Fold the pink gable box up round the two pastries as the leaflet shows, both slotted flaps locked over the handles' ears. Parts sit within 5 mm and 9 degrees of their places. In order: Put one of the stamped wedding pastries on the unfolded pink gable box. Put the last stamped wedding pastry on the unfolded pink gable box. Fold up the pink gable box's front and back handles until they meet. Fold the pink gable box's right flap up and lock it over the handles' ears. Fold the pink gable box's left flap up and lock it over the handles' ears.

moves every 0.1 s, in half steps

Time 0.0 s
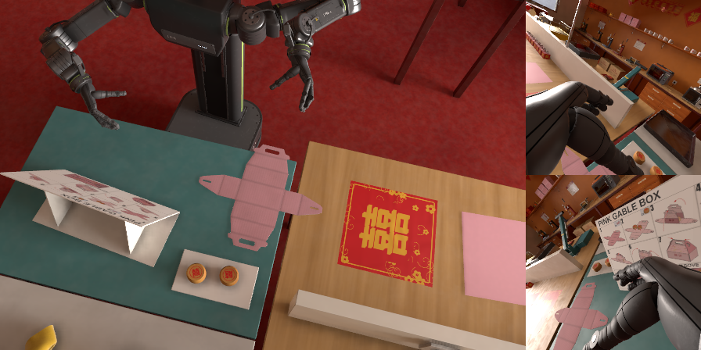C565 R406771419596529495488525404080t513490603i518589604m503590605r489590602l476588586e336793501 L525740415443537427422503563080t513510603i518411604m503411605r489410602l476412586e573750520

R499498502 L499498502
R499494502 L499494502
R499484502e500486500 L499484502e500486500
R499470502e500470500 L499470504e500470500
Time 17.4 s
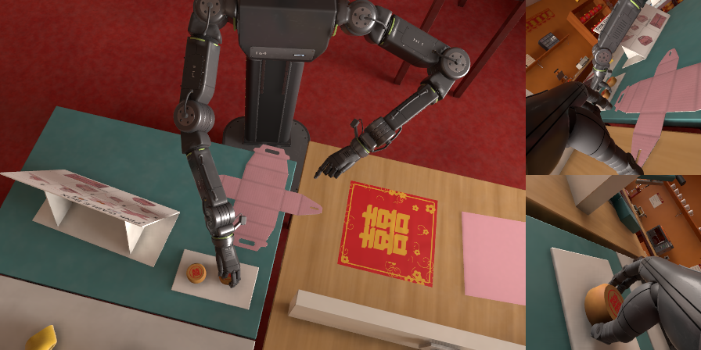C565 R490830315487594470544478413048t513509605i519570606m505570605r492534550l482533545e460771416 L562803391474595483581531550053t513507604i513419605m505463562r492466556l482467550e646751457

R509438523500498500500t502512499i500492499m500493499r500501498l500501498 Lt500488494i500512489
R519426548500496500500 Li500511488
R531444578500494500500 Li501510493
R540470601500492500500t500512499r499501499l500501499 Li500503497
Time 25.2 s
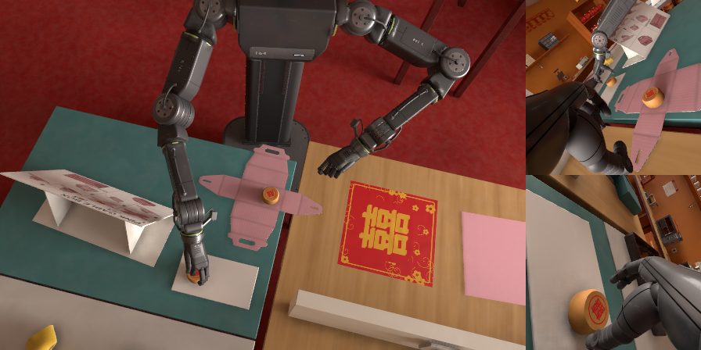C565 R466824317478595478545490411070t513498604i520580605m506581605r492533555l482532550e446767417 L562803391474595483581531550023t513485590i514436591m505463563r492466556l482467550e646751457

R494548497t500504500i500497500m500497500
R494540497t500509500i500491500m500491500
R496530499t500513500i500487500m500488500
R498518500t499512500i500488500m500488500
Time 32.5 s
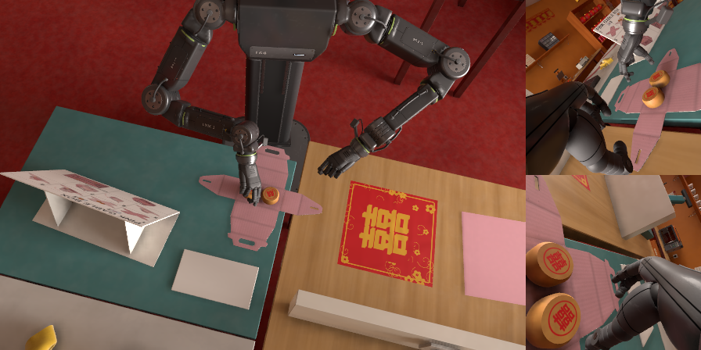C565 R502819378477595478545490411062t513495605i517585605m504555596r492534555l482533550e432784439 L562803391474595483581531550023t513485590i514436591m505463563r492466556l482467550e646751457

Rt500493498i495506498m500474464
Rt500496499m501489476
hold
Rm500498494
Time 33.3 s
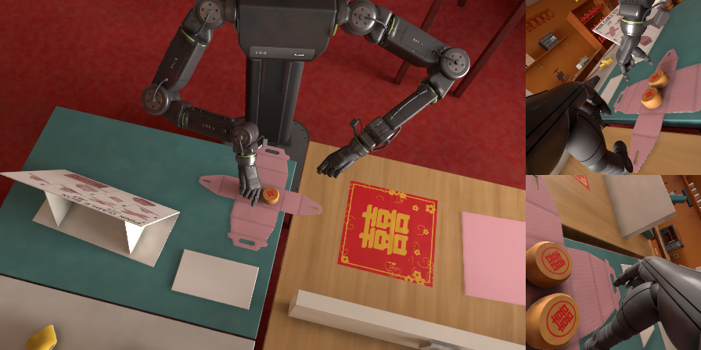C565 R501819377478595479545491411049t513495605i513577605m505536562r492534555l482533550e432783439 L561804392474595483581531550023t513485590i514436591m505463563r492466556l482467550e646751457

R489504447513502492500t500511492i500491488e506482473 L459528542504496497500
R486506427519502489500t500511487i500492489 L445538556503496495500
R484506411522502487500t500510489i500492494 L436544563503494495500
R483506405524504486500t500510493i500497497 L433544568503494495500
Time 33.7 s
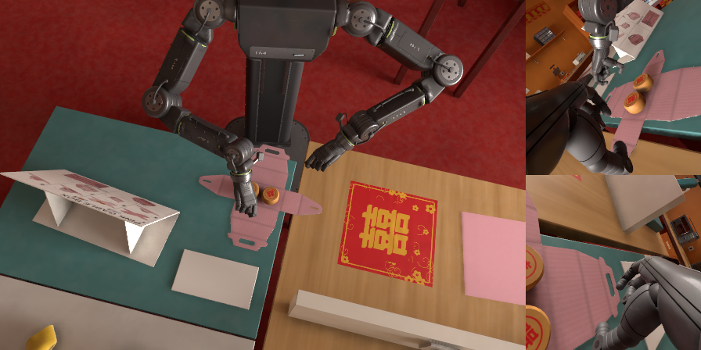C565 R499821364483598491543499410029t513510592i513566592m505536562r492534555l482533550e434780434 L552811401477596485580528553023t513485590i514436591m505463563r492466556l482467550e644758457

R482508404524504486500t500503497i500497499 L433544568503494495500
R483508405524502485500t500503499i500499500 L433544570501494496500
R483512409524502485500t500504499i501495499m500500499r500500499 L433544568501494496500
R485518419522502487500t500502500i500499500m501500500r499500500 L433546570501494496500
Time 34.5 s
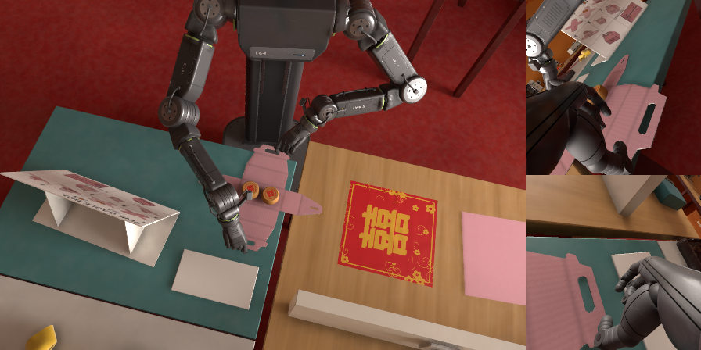C565 R495829341495599512542513410022t513515591i513563592m505536563r492534556l482533550e448774421 L530827424483598487577522560023t513485590i514436591m505463563r492466556l482467550e629785464

R500544502i500501500 L465546537500496498500
R500542502 L480546519498498500500
R500532502 L493538507
R500522502 L498528500498500502500
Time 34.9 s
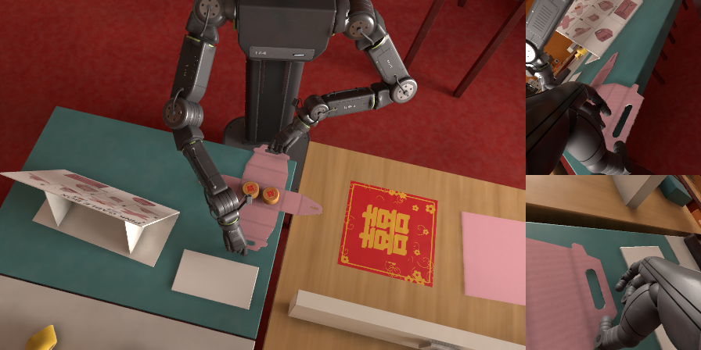C565 R496836341495599512542513410023t513515591i513564592m505536563r492534556l482533550e451776421 L527834427483598486576522561023t513485590i514436591m505463563r492466556l482467550e624791469

R500512502 L500520500
R498508502 L500514500
R499506504 L500508500
L500504500
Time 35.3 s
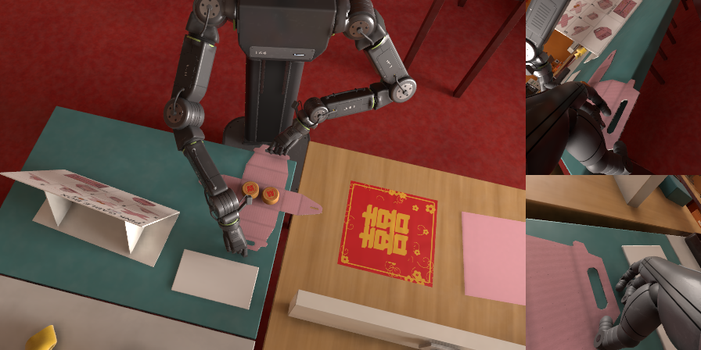C565 R496837341495599511542512410023t513515591i514564591m505536563r492534556l482533550e452777422 L527837427482597486576522561023t513485590i514436591m505463563r492466556l482467550e624791469

Ri500501501
hold
hold
R499502510 L495500497
R502502514 L493500491
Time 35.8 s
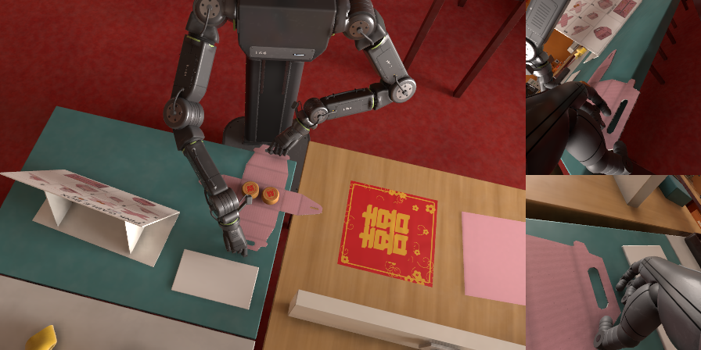C565 R496837342496599511541512410023t513515591i513564591m505536563r492534556l482533550e452777422 L526837426482597486576523561023t513485590i514436591m505463563r492466556l482467550e623792469

R502500518 L490500489
R502500516 L495500491
R502496512 L497500494
R501492508i500499502
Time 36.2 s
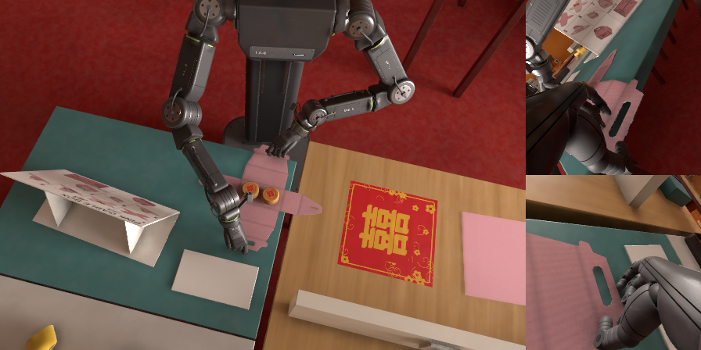C565 R496836344495599511541512410024t513515591i513567592m505536563r492534556l482533550e450778423 L525837425482597486576522561024t514487590i514436591m505463563r492466556l482467550e622792468

R503480508i500497501 Lt499499500
R503470506
R501474504i501494499
R501488504i501493498 Lt498498500
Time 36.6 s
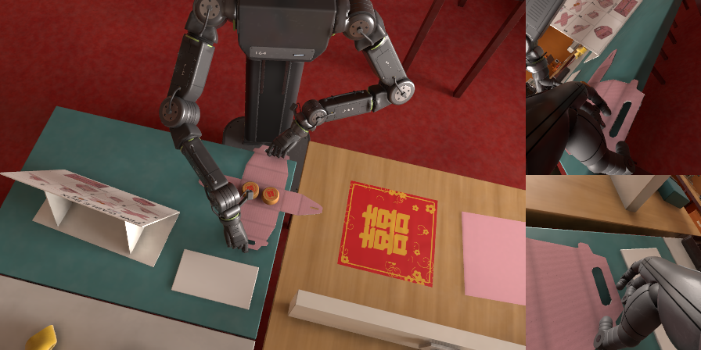C565 R496833344495599511541512410025t513514591i513568593m505536563r492534556l482533550e448777423 L525837425482597486576522561024t515487591i514436591m505463563r492466556l482467550e622792468

R500506502i501493498
R500516502i501493498 L500498502
R500516498i501493498 L501498504t498497499
R499510496i501493498 L501500508
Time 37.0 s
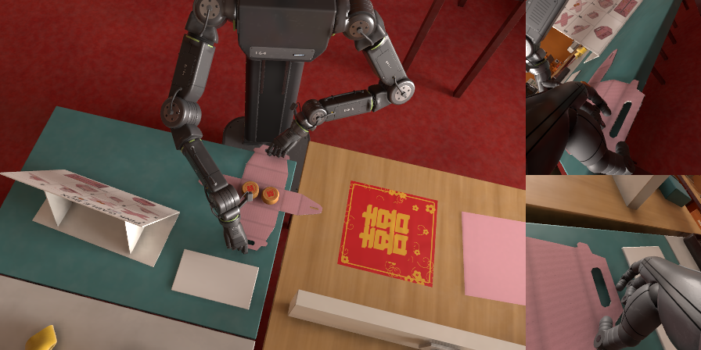C565 R496835343495599511541512410023t513514591i513565592m505536563r492534556l482533550e449777423 L525837425482597486576522561024t514487591i514436591m505463563r492466556l482467550e622792468

R499504492i501493498 L503500508t498496499
R497502492i501495498 L505500505t498497499
R497504494
R498508498i500499499
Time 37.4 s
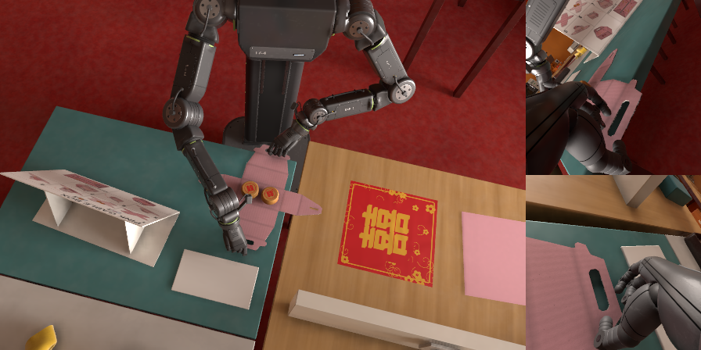C565 R495836342495599512541513410020t513515591i514559590m505536563r492534556l482533550e451777422 L526837426482597486576522561022t513484590i514436591m505463563r492466556l482467550e623792469

R500508500i499502501
Ri499504502
Ri499504501
Lt500500501
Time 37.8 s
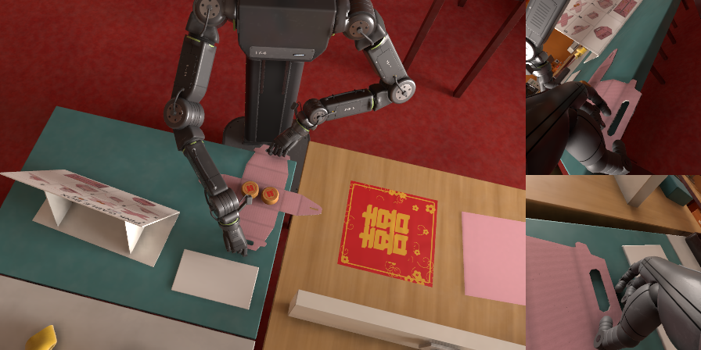C565 R496837342495599511542512410022t513514591i514562591m505536563r492534556l482533550e452777422 L526837426482597486576522561022t512484590i514436591m505463563r492466556l482467550e623792469

Ri499503501
R498500502 Lt501501500
R497500506502502502500i499503501 L500500502500502500500t501501500
R495500511504502501500e492494499
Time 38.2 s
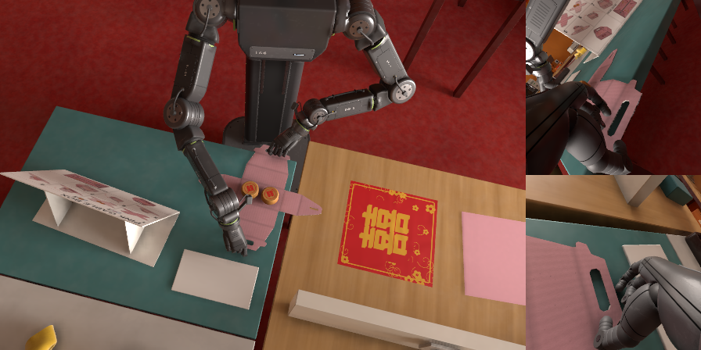C565 R495837342495599512541513410023t513514591i513564591m505536563r492534556l482533550e452777422 L526837426482597486576522560022t513485590i514436591m505463563r492466556l482467550e623792469

R496502515 L497500496500502500500
R498500516 L497498492500502500500t500501500
R500492514502502502500 L497488492
R499482510504500501500i500500501 L497476496502502498500
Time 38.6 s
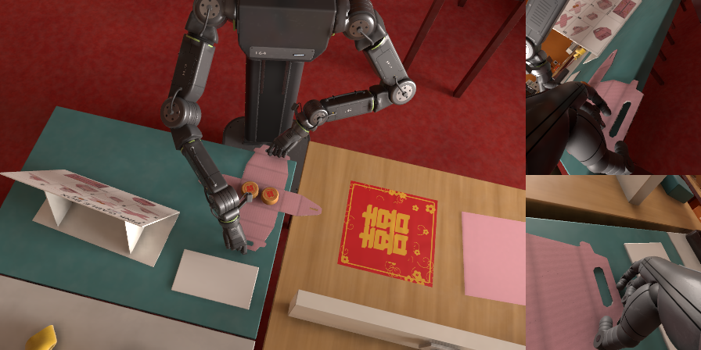C565 R495836344494599513540514410025t513514591i513568592m505536563r492534556l482533550e449777422 L526836425482597487577522560024t514486591i514436591m505463563r492466556l482467550e623792467

R501460510504500501500 L497456494503500495500
R504438512i500496500 L497436490503500494500e498488458
R505420523 L493420479503500494500
R509414535i501494499 L492412469505500493500t498498499
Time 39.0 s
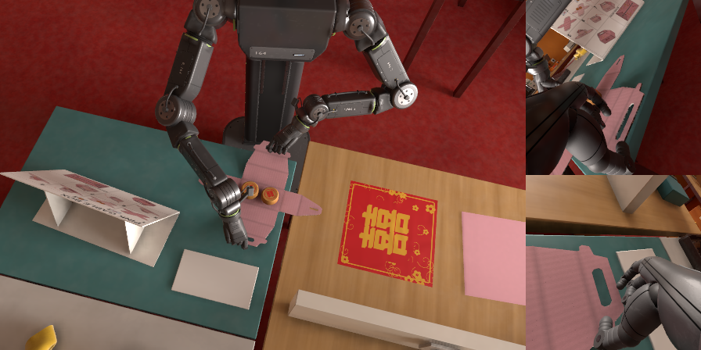C565 R496825346494599514540515410025t513514591i513569593m505536563r492534556l482533550e446774422 L525826423486598489578518560025t515487591i514436591m505463563r492466556l482467550e623790462

R510416545i501493499 L488414459
R511422551i501492498 L487420453t497497499
R511434551e466478503 L487432453502502498500
R510448545i501494498e469472498 L490446457
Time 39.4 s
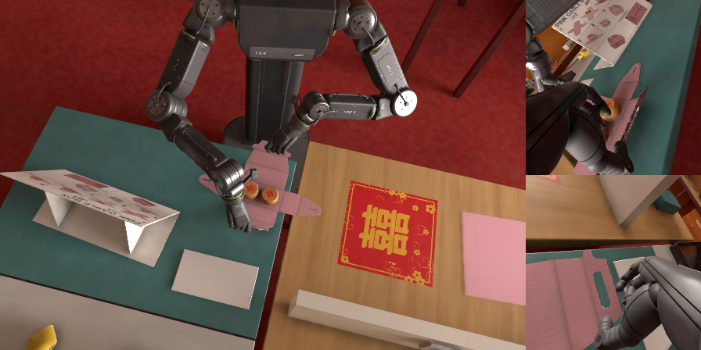C565 R498813354494599514540515410023t513514591i514563591m505536563r492534556l482533550e439772423 L523813415487599491578516560023t513486590i514436591m505463563r492466556l482467550e620788451

R506468531e479474495 L492466471
L496482484t499498500
Ri500499500
hold
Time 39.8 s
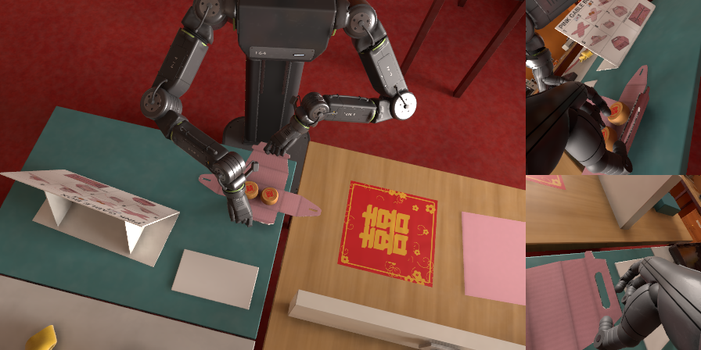C565 R498810357494599515540516410021t513514591i514561590m505536563r492534556l482533550e436769423 L523809412488599491578515560023t513485590i514436591m505463563r492466556l482467550e618786446

R500498502i500501500
Ri500501500
R496498503500502500500 L500500498500502498500
R495498505500504500500i500501501e492492499 L501500494502504498500t500500501
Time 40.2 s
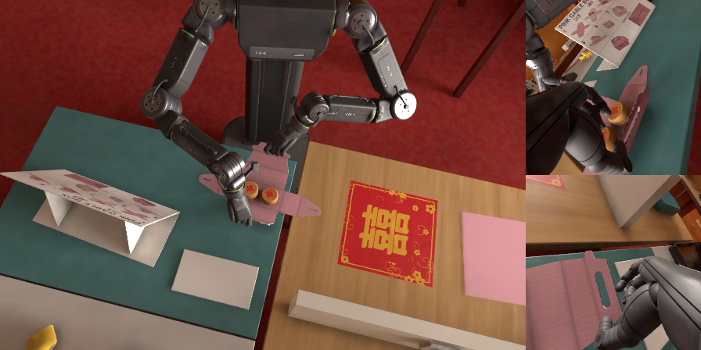C565 R498810357494599515540516410022t513514591i514563591m505536563r492534556l482533550e436769423 L523809412488599491579515560022t513485590i514436591m505463563r492466556l482467550e618786446

R495494509e488486498 L501498490
R500490514e487480496 L498494486
R505484523e483476496 L495486480497498505500
R509476533500502498500e479470497 L494478473493496509500
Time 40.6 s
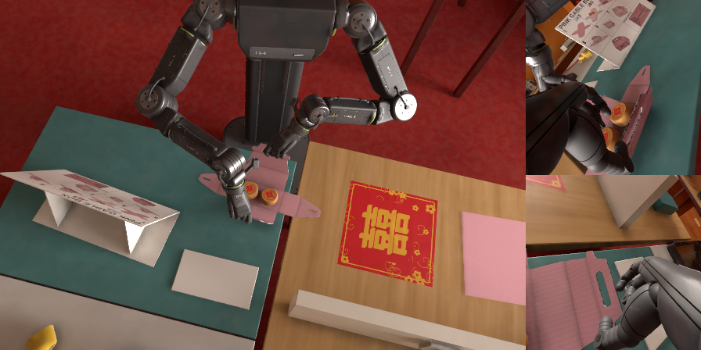C565 R498808359494599515538516409023t513514591i513564592m505536563r492534556l482533550e434766423 L522808409487599491579515559023t514486591i514436591m505463563r492466556l482467550e618785444

R510472543503504494500e472468502 L495474462495488519500
R511470553506506485500e467472509 L496474454500482528500t499502500i500497500
R515474565509510477500e462486519 L494476446506478531500t498508503i499492504
R518480574508514471500 L494480442508476531500t496516510i499487511
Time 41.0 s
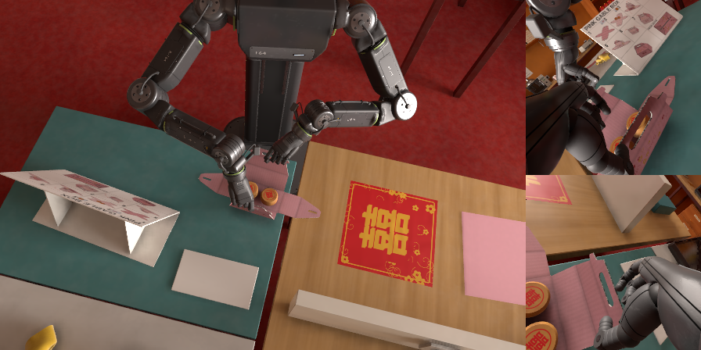C565 R501803369504598517536515408023t513514591i513564592m505536563r492534556l482533550e428761424 L521803400474596490569526567031t513491593i513430594m505463563r492466556l482467550e618785445

R517488578507516467500 L492484441508474529500t495519512i499484513
R517494576503514465500 L492488445508474529500t498520505i500487508
R513500567503514467500i500499499 L495490450508472529500t503512500i501493502
R511504553502514471500 L498492456508472527500t503504499i501496499
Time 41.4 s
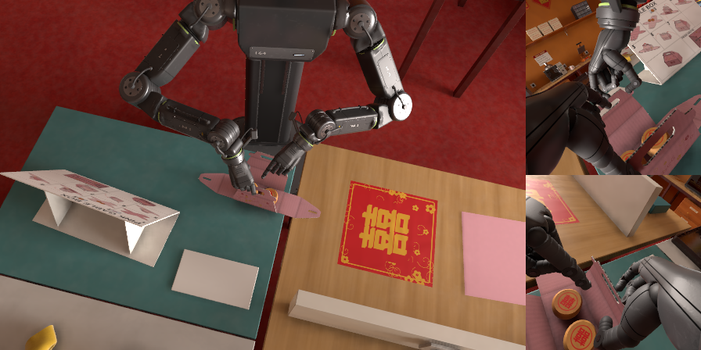C565 R504802381525595518529510405023t513514591i513564591m505536563r492534556l482533550e421764432 L519801391459591490553532579062t512514601i513414605m505463563r492466556l482467550e615788446

R507506535501512478500 L503494465510470525500t503498501
R503504522500508484500 L506494473511472521500t504495502
R502502512499504490500 L505496479514478512500t503494502
L504500483516484502500t502494502
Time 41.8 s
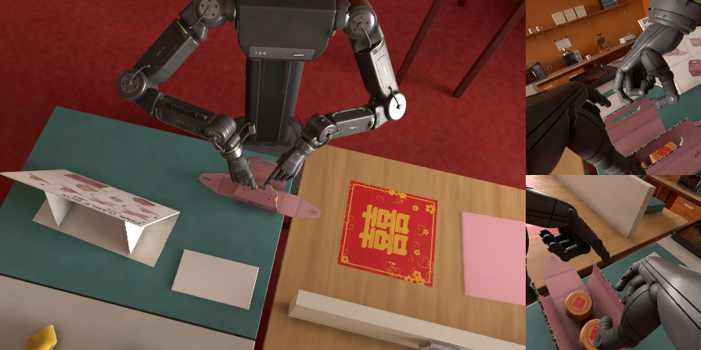C565 R505803384535592516526507404023t513514591i514564591m505536563r492534556l482533550e418766437 L520800386451587490537531588060t515510603i513411604m505463563r492466556l482467550e612792448

Ri500500501 L502502486520488495500t501494502
L502504486523488493500
L502504486525488492500t500496501
R500498500 L502506486527488492500
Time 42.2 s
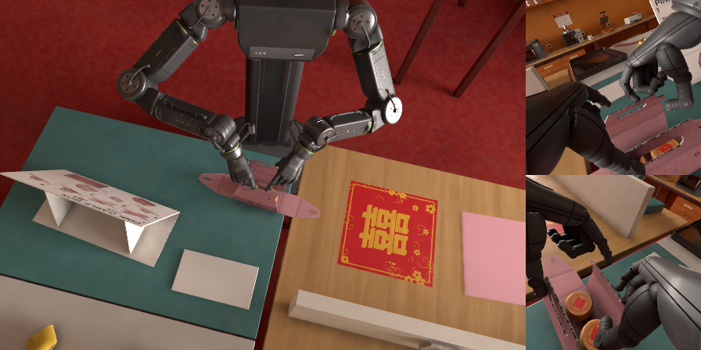C565 R505803384535592516526507404023t513514591i513564592m505536563r492534556l482533550e418767437 L520801383455589499531516594056t516506604i513411604m505463563r492466556l482467550e609791444

R497498490 L502508486525490492500
R493498479 L502514488523492493500t499499499
R487494467 L503518492519494493500t499500499
R483490462 L504520497513496494500
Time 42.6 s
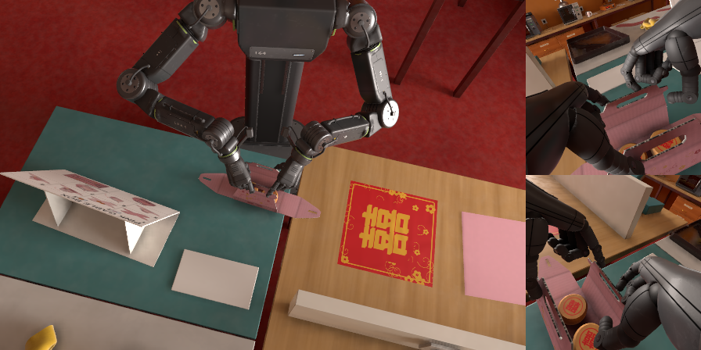C565 R503802380535592516526507404023t513514591i513564592m505536563r492534556l482533550e418766436 L520804381458590510527502596056t516506603i513411604m505463563r492466556l482467550e605790440

R486492472 L502516500508498497500t500499500
Lt501500500
Lt500501500
Lt499500500
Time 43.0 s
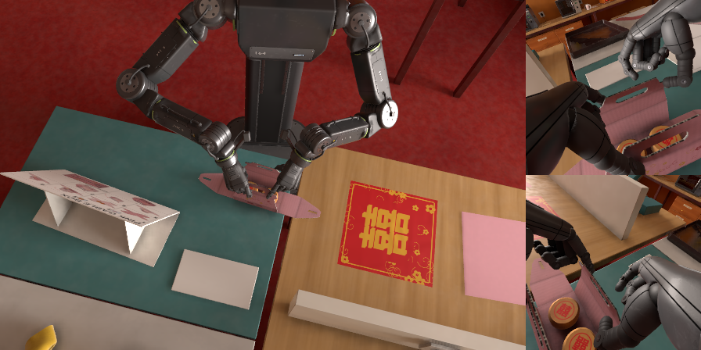C565 R502802377535592516526507404023t513514591i513564592m505536563r492534556l482533550e418765436 L521806381459590511526500596057t516507603i513411603m505463563r492466556l482467550e604790440

R500498502 Li499500500
hold
Li499501500
L502500502t499499500
Li500501500
Li501501500
Li500503501
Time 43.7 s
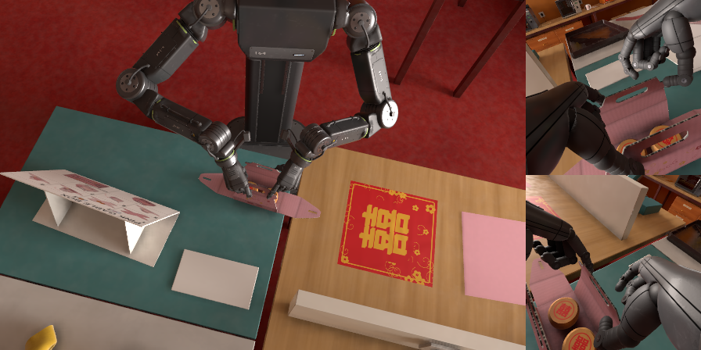C565 R502802377535592516526507404023t513514591i513564592m505536563r492534556l482533550e418765436 L521806381459590511526500596056t515506603i513411603m505463563r492466556l482467550e604790440

Lt498499500i500504501
Li500505502
Li500506502
Lt498504501i500497500
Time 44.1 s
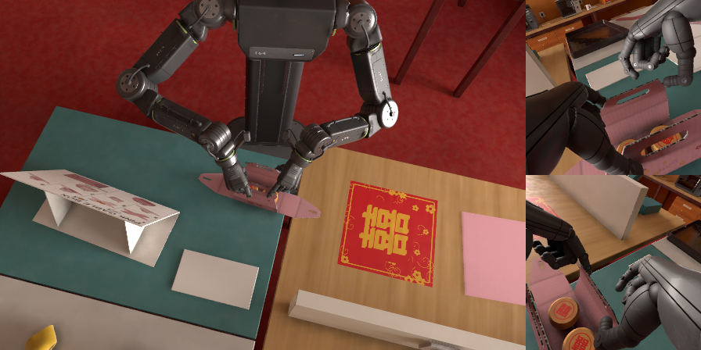C565 R502802377535592516526507404023t513514591i513564592m505536563r492534556l482533550e418765436 L521806381459590511526500596054t514506603i513415605m505463563r492466556l482467550e604790440

hold
hold
hold
Lt500499500
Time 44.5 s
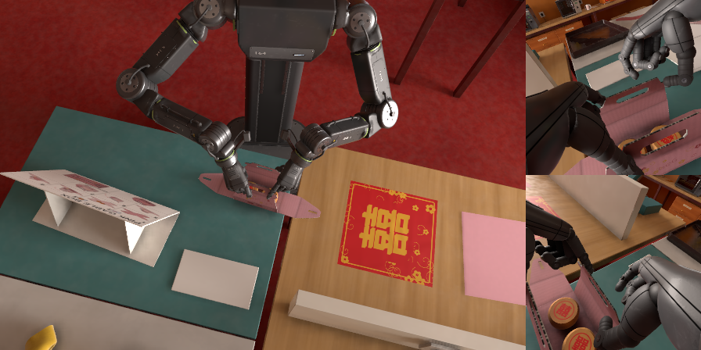C565 R502802377535592516526507404023t513514591i513564592m505536563r492534556l482533550e418765436 L521806381459590511526500596061t513511603i513410604m505463563r492466556l482467550e604790440

Lt500500501
hold
Li500501500
hold
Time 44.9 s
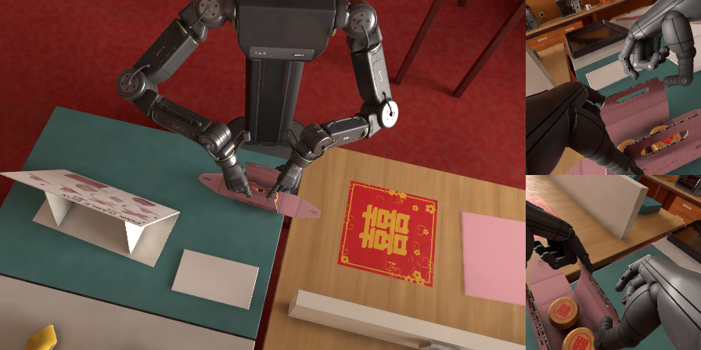C565 R502802377535592516526507404023t513514591i513564592m505536563r492534556l482533550e418765436 L521806381459590511526500596061t513511603i513411604m505463563r492466556l482467550e604790440

R500496502 L500500500500502500500t500492502i500512503m500500499r500500499l500500499
R498488502 L500498498500504500500t500479504i500524504m500500497r500500498l500500498
R493480505 L499498496500506500500t500467503i501535502r500500497
R485474508498496502500 Lt501469501i502529500m500500497l501500498
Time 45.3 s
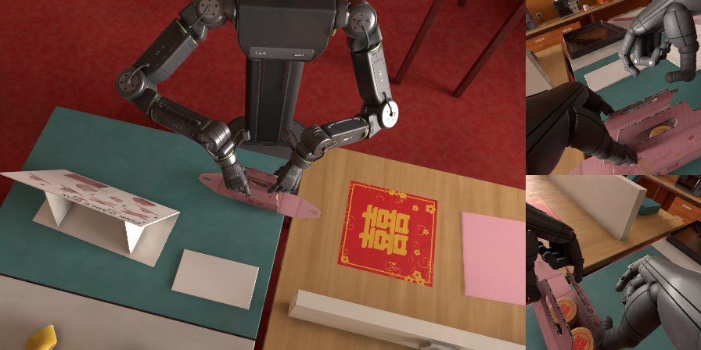C565 R501800378535592516526507404023t513514591i513564592m505536563r492534556l482533550e418764436 L521806380459590512529500596024t513487607i513439607m505463560r492466554l482467549e604790439

R476474514495490505500 Lt501475498i502520496m500500497r500500498l501500498
R468482519491484507500 Lt502471487i503525488r500500498
R463490523487480510500 Lt503465484i505534485m500500497r500500498l500500498
R459496526488478512500 Lr500500498l500500498
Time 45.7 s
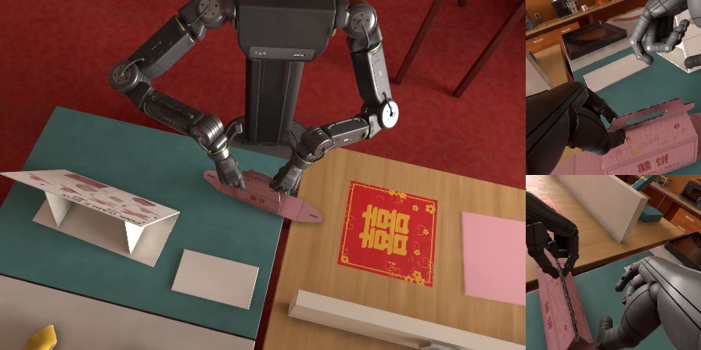C565 R496797380530594514533504406023t513514591i513564592m505536563r492534556l482533550e413761439 L520806380459590513529500596000t513466602i516456603m505463557r492467552l483467547e604790439

R459498526488478512500 Lt502479491i502523490m500500497r500500498
R461500524488478512500 L502500502t503485494i502514494r500500498l500500498
R463504523488478512500 Lt504487495i502509496m500500498r500500498
R463508521487480510500 Lm500499498r500499498l500499499
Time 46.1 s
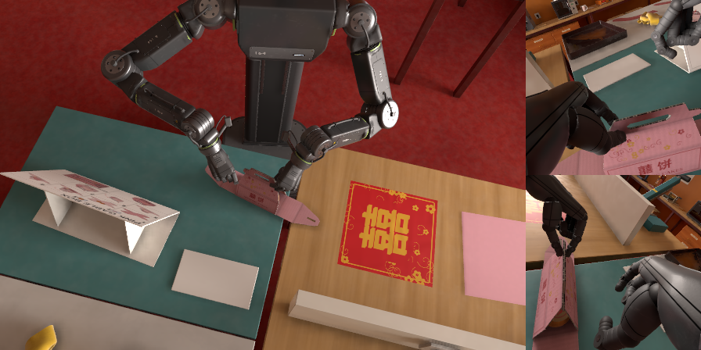C565 R488798384521597509546499411023t513514591i513564592m505536563r492534556l482533550e408757445 L521806380459590513529500596000t513468604i516457605m505463554r492467549l482467544e605790439

R465510521487480510500 Ll500499499
R468512519489482508500 L500498502i500511495
R472516518493486505500
R474520516494488503500
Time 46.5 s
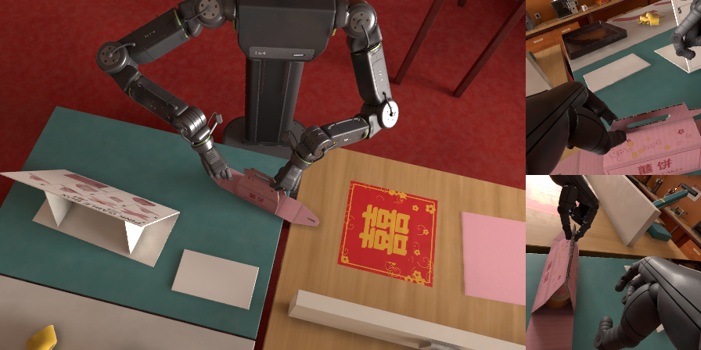C565 R482800387516599505555495417023t513514591i513564592m505536563r492534556l482533550e404755450 L520806380459590513529500596000t513468604i515457605m505462553r492466548l482466543e604790439

R476522515494488503500 Lt504487495r499499499l500499499
R476522514494488503500
R478524513494488503500
R478526513494490503500
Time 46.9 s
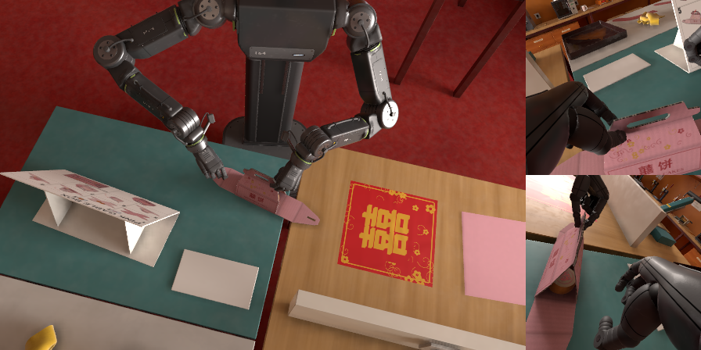C565 R478804389514599503561494421023t513514591i513564592m505536563r492534556l482533550e402753454 L520806380459590513529500596000t513468604i515457605m505462553r491465547l482465543e604790439

R480526513492490503500
R480526513492490503500
R480526513494488503500
R480526513494488503500 L502500502
